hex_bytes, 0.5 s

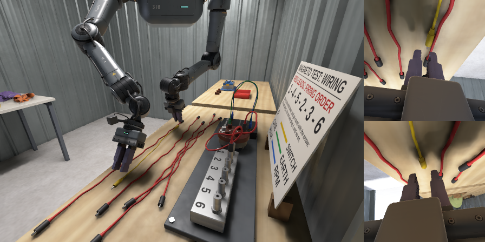R -202 344 446, -25 77 -58, 92 0 -39, 22. L -25 344 854, 17 93 34, -88 -1 47, 12. Base. Camera 396, -1 39 92, 100 2 0

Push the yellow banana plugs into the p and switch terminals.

8197F29AD80571B800C2D7087A99D58067097E3DF6800800800
